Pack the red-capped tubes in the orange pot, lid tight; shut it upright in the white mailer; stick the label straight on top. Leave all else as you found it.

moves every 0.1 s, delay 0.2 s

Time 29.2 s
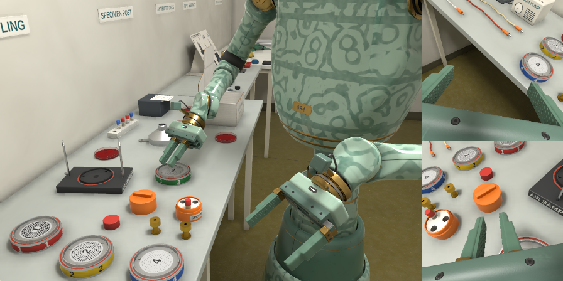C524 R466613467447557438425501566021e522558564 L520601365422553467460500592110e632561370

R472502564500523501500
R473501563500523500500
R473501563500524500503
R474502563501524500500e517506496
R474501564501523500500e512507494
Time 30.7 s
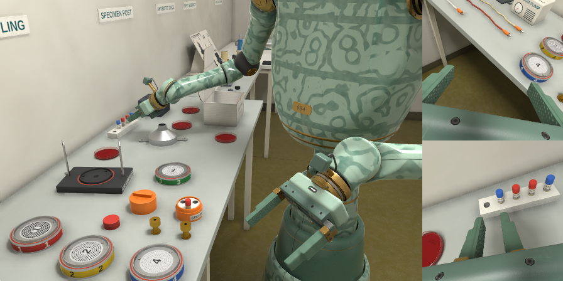C524 R423614568425557533540500592024e532561563 L520601365422553467460500592110e632561370

R501500503500502500500e499501498
R501500500e499501499
hold
R499501501
R493505504
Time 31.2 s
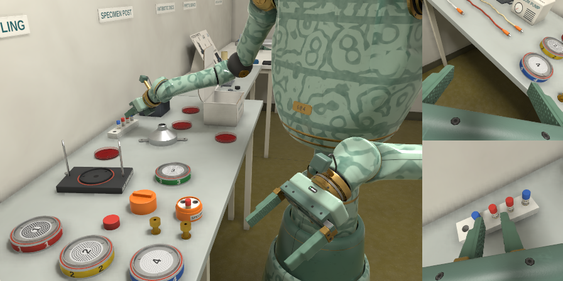C524 R420615578430557543552500585024e526562560 L520601365422553467460500592110e632561370

R484510509
R480515511
R482516510
R489511507
R495505503500500500488
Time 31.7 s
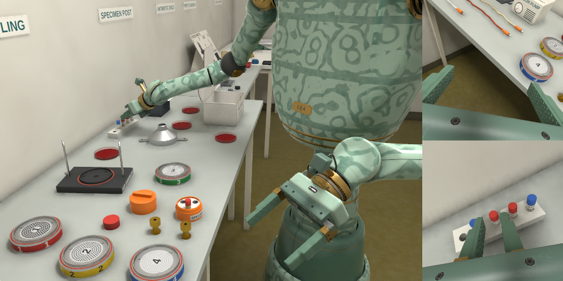C524 R413620582430557543553500585024e516561557 L519601365422553467460500592110e632561370

R499501501
hold
R500500500
hold
R500498500
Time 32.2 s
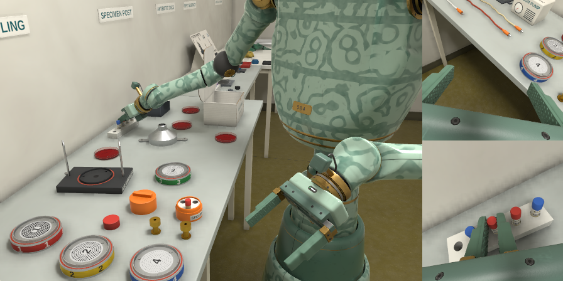C524 R410622584430557543553500585014e514560556 L520601365422553467460500592110e632561370

R500495500
R500478501
R500459500
R503452492500497500500e517490523
R507456482500493500500e520491522
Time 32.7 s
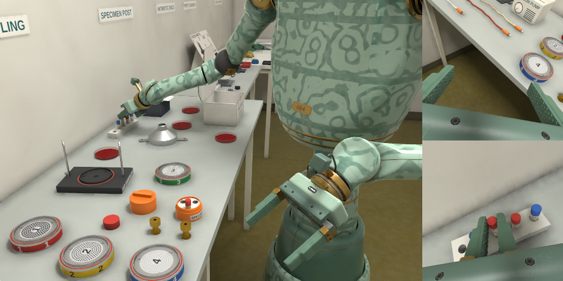C524 R410616584430557543553500585014e515559558 L519601365422553467460500592110e632561370

R514473466500487500500e524492519
R520491449500480500500e527494515
R523502441500477500500
R525504439500476501500
R526505438500476501500
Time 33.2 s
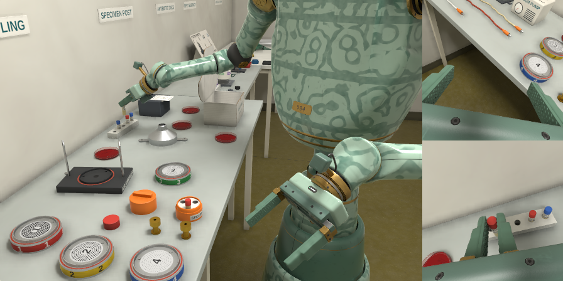C524 R419601563421558523527500596014e529554570 L520601365422553467460500592110e632561370

R526505438500476500500
R526505438500476500500e507493507
R527504437500475500500e503494506
R528504437500476500500
R528505438500476500500
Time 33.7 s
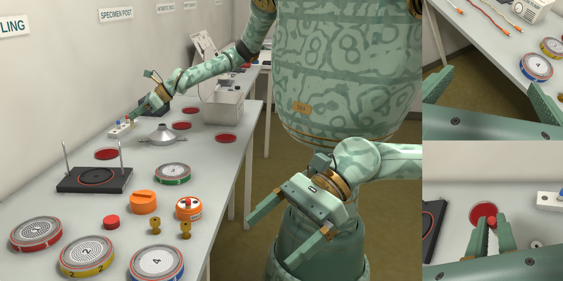C524 R433604530419557487484500599014e535551574 L520601365422553467460500592110e632561370

R528505439500476500500
R529504438500475500500
R530504438500475500500e479497497
R530504439500476500500e476500493
R530504439500476500500e471500491
